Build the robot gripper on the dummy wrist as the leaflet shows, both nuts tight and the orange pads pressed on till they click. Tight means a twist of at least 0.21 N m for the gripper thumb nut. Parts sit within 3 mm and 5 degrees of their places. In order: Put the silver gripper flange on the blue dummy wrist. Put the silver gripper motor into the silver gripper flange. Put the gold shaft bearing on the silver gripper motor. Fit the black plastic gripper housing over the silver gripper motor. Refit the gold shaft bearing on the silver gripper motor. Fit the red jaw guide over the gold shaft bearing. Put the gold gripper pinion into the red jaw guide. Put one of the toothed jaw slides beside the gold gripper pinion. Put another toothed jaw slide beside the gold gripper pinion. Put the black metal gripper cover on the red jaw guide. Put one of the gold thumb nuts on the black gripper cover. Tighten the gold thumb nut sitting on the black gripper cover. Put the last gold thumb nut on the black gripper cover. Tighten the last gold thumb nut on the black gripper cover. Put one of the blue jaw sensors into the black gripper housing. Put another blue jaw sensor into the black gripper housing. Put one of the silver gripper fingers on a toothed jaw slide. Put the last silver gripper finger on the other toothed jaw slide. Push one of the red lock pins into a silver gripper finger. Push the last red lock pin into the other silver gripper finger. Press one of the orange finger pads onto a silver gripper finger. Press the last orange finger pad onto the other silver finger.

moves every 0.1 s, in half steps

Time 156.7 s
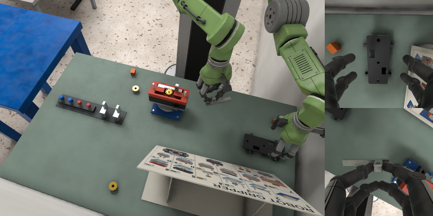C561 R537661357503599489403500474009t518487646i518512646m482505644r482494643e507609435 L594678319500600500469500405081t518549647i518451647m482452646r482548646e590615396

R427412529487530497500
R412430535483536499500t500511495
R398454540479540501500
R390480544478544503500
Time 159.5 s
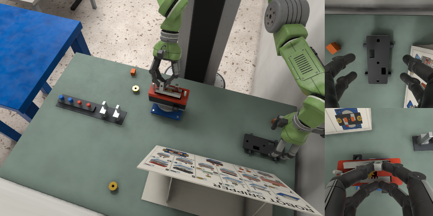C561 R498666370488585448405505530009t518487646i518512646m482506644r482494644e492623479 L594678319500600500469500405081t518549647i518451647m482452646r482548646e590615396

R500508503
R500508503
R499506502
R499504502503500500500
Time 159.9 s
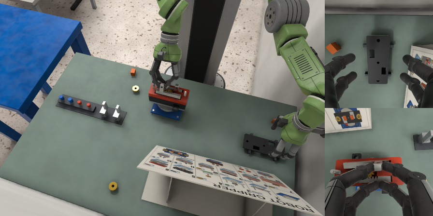C561 R498668370488585448405505530009t518487646i518512646m482506644r482494644e492623479 L594678319500600500469500405081t518549647i518451647m482452646r482548646e590615396

R499500502510500497500
R499498502521500493500
R500494500527500491500
R500492497530500491500
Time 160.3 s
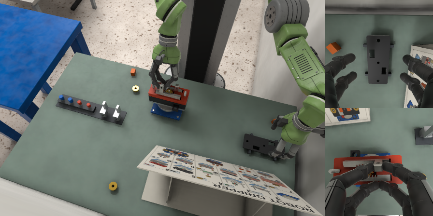C561 R498668371492591460405505530009t518487646i518512646m482506644r482494644e493622471 L594678319500600500469500405081t518549647i518451647m482452646r482548646e590615396

R498492496531500489500
R496492495531500489500
R496492495530500491500
R496494495527500491500
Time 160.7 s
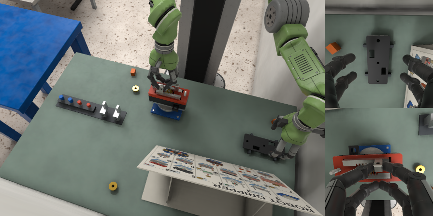C561 R498667370499598483405504531009t518487646i518512646m482506644r482494644e494618457 L594678319500600500469500405081t518549647i518451647m482452646r482548646e590615396

R496498495521500493500
R498500496511500496500
R498504499
R496506502497500500500
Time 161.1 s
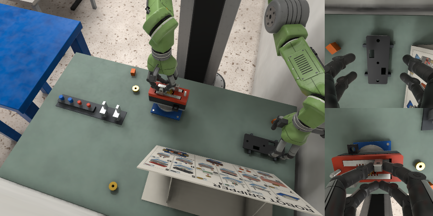C561 R498668368502600493405504532009t518487646i518512646m482506644r482494644e494616450 L594678319500600500469500405081t518549647i518451647m482452646r482548646e590615396

R498508503493500502500
R498508503492500504500
R499506504
R500506503497500500500
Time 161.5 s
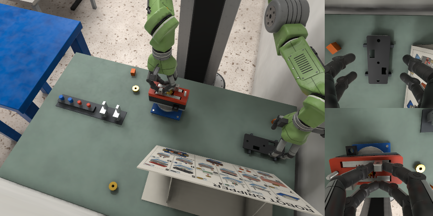C561 R497669368500599488405504532009t518487646i518512646m482506644r482494644e494617452 L594678319500600500469500405081t518549647i518451647m482452646r482548646e590615396

Rt500510495i499488495
hold
R499498502t500511495i499486494m500491496r500509496
R500498503503500500500i499486495
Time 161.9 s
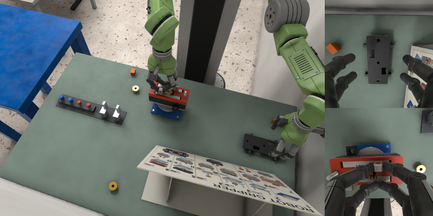C561 R497669368500599488405504531009t518487645i518512646m482506644r482494644e494617452 L594678319500600500469500405081t518549647i518451647m482452646r482548646e590615396

Ri499486495
Ri499486495
hold
hold
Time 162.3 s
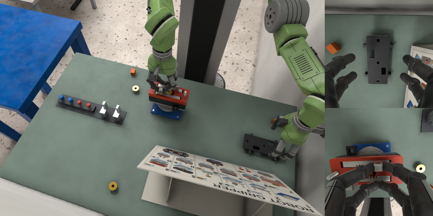C561 R497669368500599489405504532009t518488645i518512646m482506644r482494644e494617452 L594678319500600500469500405081t518549647i518451647m482452646r482548646e590615396

R500500503501500498500t500506498i499492497m500495498r500505498 L494516505
R499498502t500501500i500499500m500499500r500501500 L484534508
Rt500499500i500501500m500501500r500499500 L477550510500498500500
Rt500499500i500502500m500502500r500498500 L477558510
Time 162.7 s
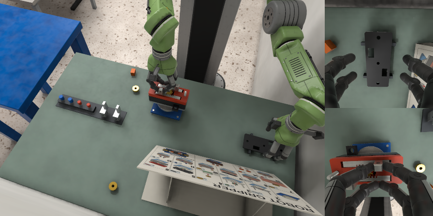C561 R497669368501599489405504532011t518486646i518513647m482507645r482493644e494617452 L591685320500600500470500405081t518549647i518451647m482452646r482548646e589617397

Rt500498500i500502500m500502500r500498500 L484552508
Rt500498500i500503500m500503500r500497500 L492538507t500496500i500502500m500503500r500497500
Rt500494500i500505500m500509501r500492501 L498518503t500491500i500508500m500509500r500491500
R499496504t500496500m500510501r500491501 L500506503t500488500i500511500m500512500r500488500
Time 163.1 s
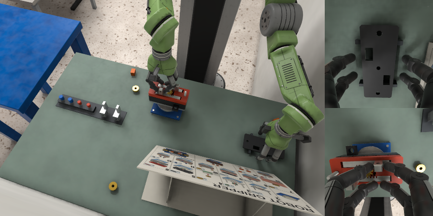C561 R497669368501599489405504532017t518483646i518517647m482510645r482489644e494617452 L589694320500600501470500405076t518545647i518453647m482454646r482546646e588620397

R499484504m500509502r500492502 Lt500490500i500512500m500512500r500488500
R497470500t500498500i500503500m500506501r500494501 Lt500491500i500511500m500510500r500490500
R487460497502502501500t500493500i500508500m500510501r500490501 Lt500494499i500509499m500509499r500491499
R471460492503504500500t500491501i500509500m500510501r500489501 Lt500486497i500520496m500521496r500479496
